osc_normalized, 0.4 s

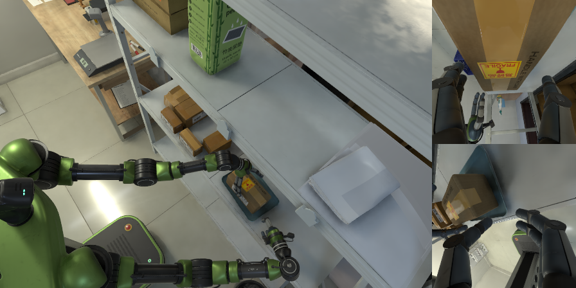R 685 -455 104, 25 51 -82, -36 -74 -57, 39, tips 0 -29 145, 12 28 147, -12 28 146. L 769 -260 113, 7 -53 -84, 99 -5 11, 126, tips 0 77 145, 12 -74 147, -12 -73 147. Camera 300 -444 1288, 36 34 -87, 77 -64 7

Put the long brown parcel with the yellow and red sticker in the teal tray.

[-0.136, -0.108, 0.028, 0.000, 0.000, 0.000, 0.37, 0.000, 0.000, 0.000, 0.000, 0.000, 0.000, 0.000, 0.000, 0.000, -0.303, 0.132, 0.218, 0.000, 0.000, 0.000, -1.00, 0.000, 0.000, 0.000, 0.000, 0.000, 0.000, 0.000, -0.012, -0.001]
